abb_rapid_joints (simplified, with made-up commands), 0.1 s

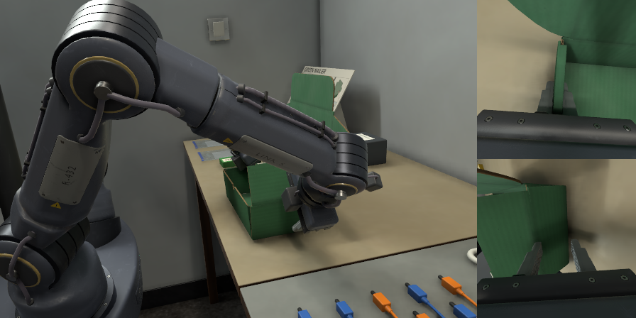R joints 25 30 17 92 23 66 -20, 484 -170 865, 1 76 -65, -2 -65 -76, 45. L joints -34 32 -22 108 -35 24 41, 528 113 821, 47 -2 -88, -3 -100 1, 9. Torso joints 369. Base. Camera 235 -766 1173, 23 93 -29, 96 -26 -8
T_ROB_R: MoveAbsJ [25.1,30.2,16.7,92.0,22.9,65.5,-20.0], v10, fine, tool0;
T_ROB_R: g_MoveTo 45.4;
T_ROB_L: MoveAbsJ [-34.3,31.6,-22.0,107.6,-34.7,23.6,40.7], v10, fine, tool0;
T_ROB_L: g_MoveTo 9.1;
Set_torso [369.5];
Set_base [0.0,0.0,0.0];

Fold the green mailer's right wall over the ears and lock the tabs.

T_ROB_R: MoveAbsJ [25.0,29.9,17.2,91.2,23.7,66.7,-19.3], v40, fine, tool0;
T_ROB_R: g_MoveTo 45.8;
T_ROB_L: MoveAbsJ [-35.8,33.0,-24.2,108.5,-36.2,20.9,43.2], v100, fine, tool0;
T_ROB_L: g_MoveTo 0.0;
Set_base [0.0,-0.1,0.0];
